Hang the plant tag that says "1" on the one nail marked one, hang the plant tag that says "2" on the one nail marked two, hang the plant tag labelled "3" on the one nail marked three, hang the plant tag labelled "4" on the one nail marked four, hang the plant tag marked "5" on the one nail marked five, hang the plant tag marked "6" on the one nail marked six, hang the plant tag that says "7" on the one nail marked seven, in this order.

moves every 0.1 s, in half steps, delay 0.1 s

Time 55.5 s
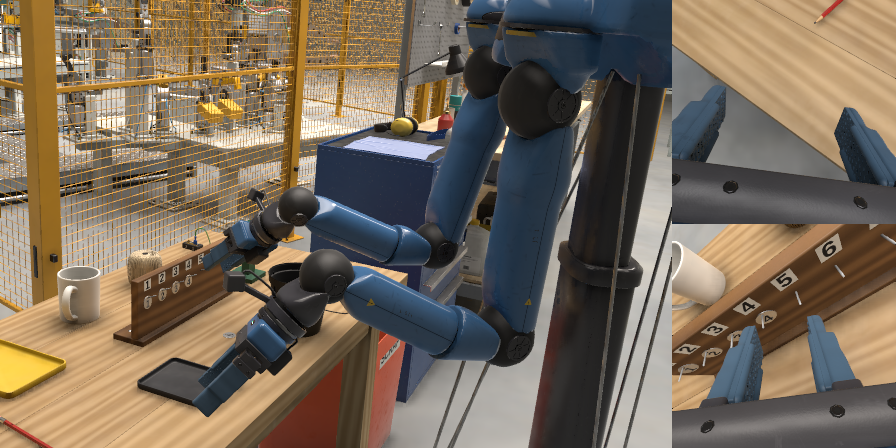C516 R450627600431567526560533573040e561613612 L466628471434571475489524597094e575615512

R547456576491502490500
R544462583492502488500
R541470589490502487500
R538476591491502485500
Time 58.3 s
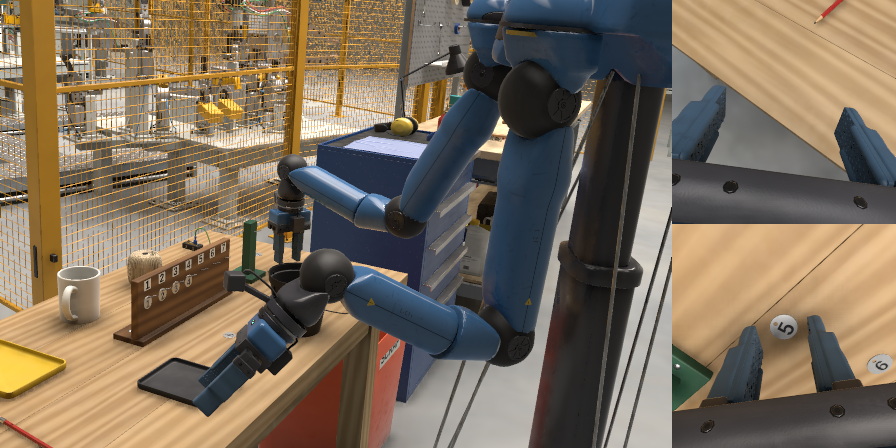C516 R481654684500600500582500557040e547606640 L466628471434571475489524597094e575615512

R500512500500500500496
R500508500
R500506500500500500496
hold
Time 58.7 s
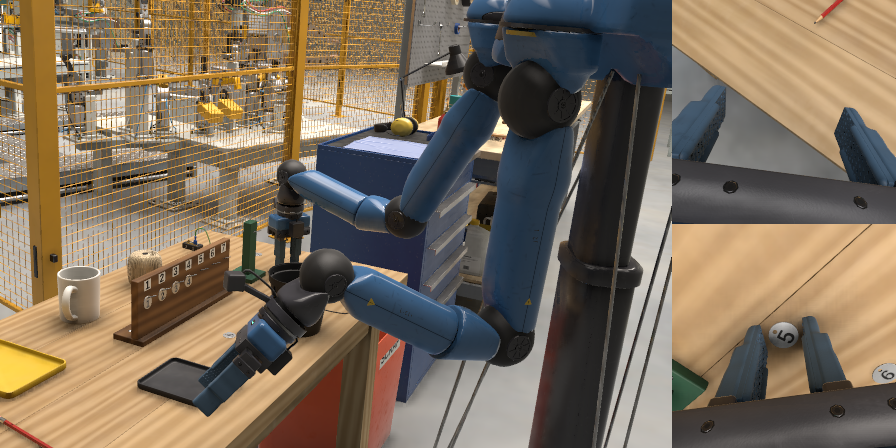C516 R481657684500600500582500557032e547606640 L466628471434571475489524597094e575615512

R502502501500500500496
hold
R502502501500500500496
hold
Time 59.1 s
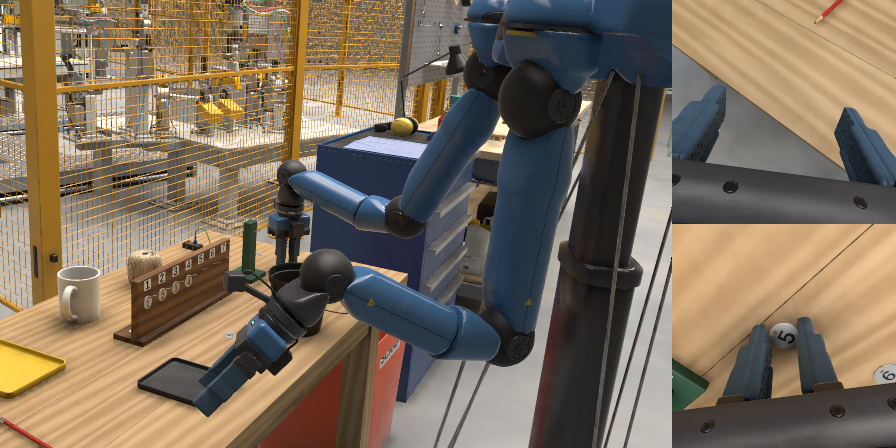C516 R481657684500600500582500557025e547606640 L466628471434571475489524597094e575615512

R502502501500500500496
R500502500500500500505
hold
R500500500
R501488498503498508500
R503472493505496515500
R506456481506494522500
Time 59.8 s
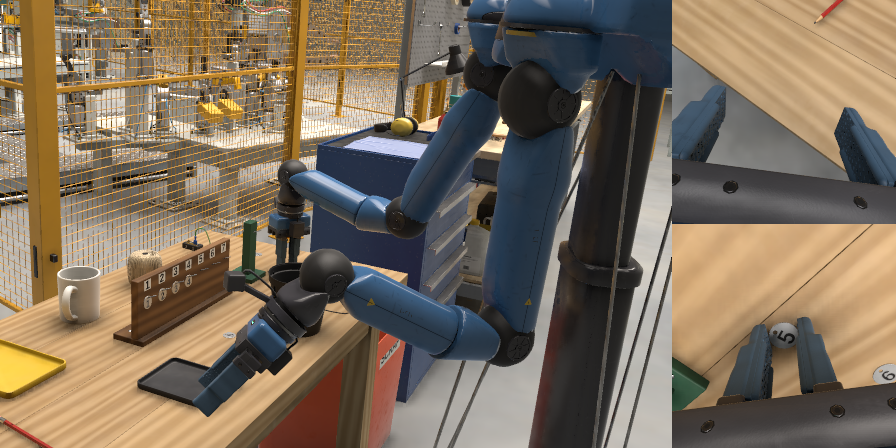C516 R481656684498600501582502557024e549607640 L466628471434571475489524597094e575615512

R507446466508494527500
R510442446511492531500
R508440428511492531500
R502446416512492529500
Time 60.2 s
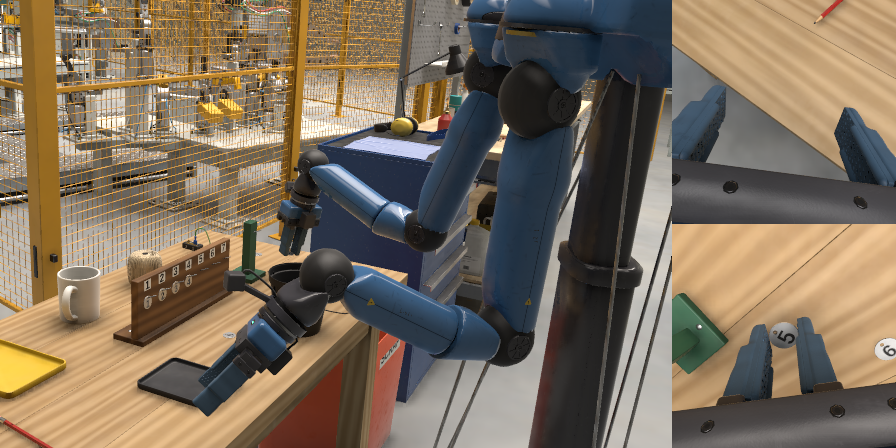C516 R482645676478597507578513562024e560612632 L466628471434571475489524597094e575615512

R499454409511492526500
R492460404510494524500
R486464403509494521500
R480470403509494519500
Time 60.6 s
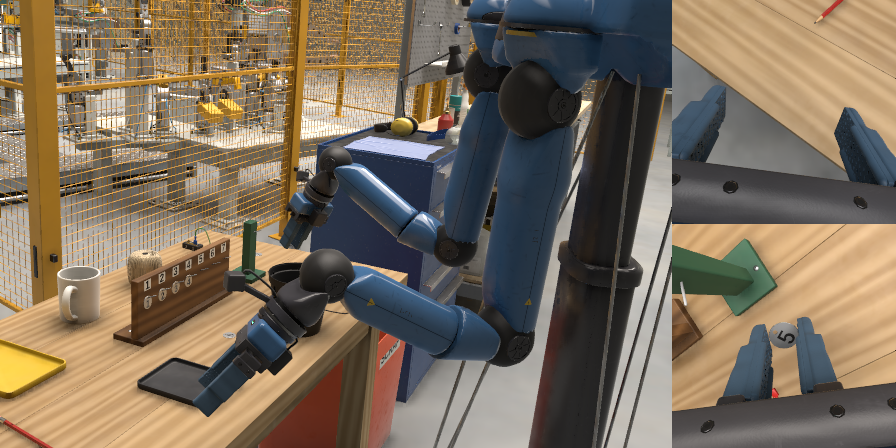C516 R482634657459590513571522567024e574615622 L466628471434571475489524597094e575615512

R473474402508494516500
R466478404509494515500
R461482406509494515500
R453488409508494512500
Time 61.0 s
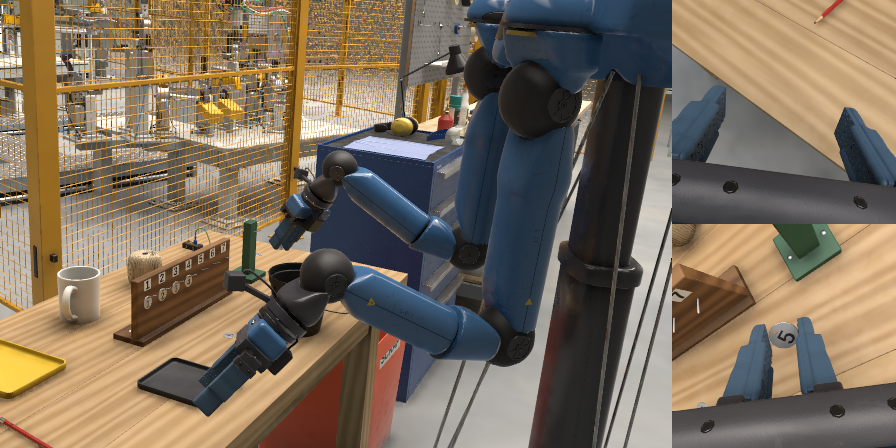C516 R477628635447583518565526572024e579615619 L466628471434571475489524597094e575615512

R445492412509494510500
R439496416511494509500
R435500423512494507500
R435506436509494504500
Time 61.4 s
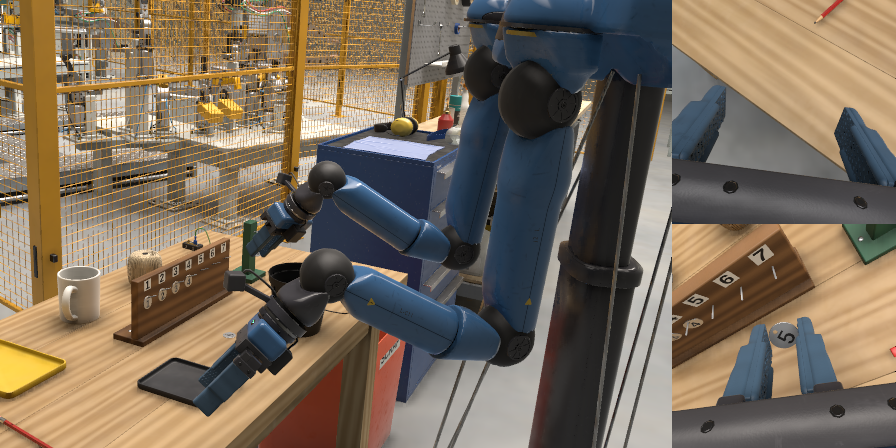C516 R465626616439576523560525576024e572615618 L466628471434571475489524597094e575615512

R439512453510494502500
R452516476509494499500
R469518491507496499500
R485510500
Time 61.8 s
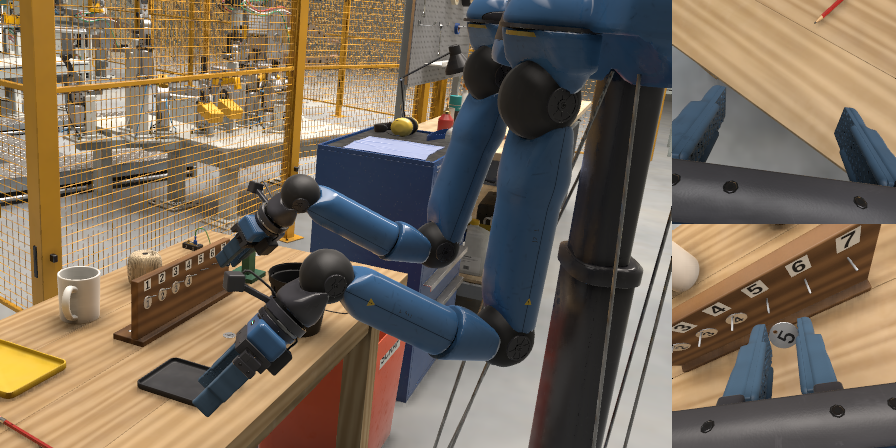C516 R452629605437574526556519581024e561613613 L466628471434571475489524597094e575615512

R496502500
hold
hold
R494510504
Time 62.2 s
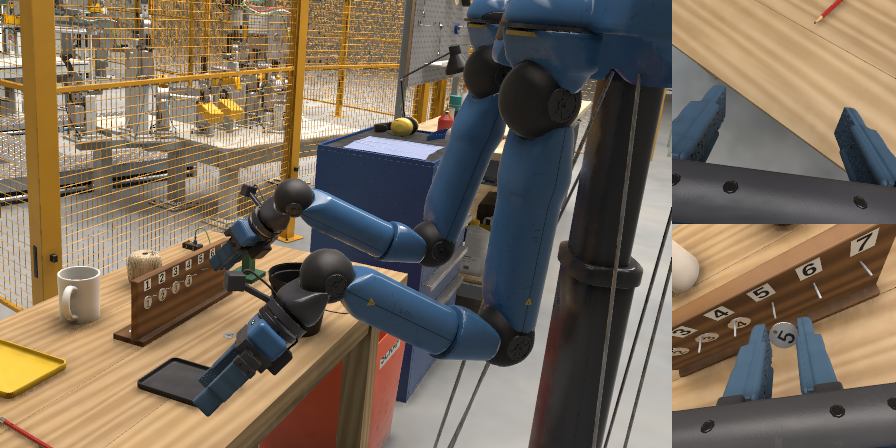C516 R450630605437573527555518581024e559612613 L466628471434571475489524597094e575615512

R486520507
R484516508
R487508505
R495504502
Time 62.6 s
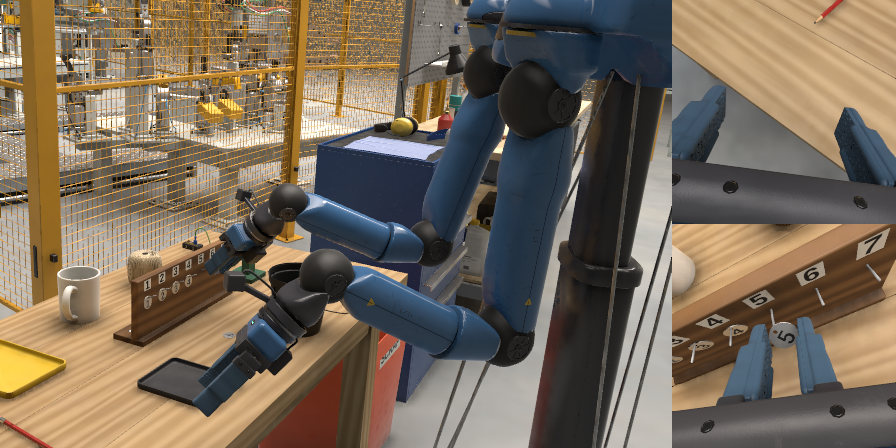C516 R447633606437573527556518581024e558612613 L466628471434571475489524597094e575615512

hold
hold
hold
R497500503
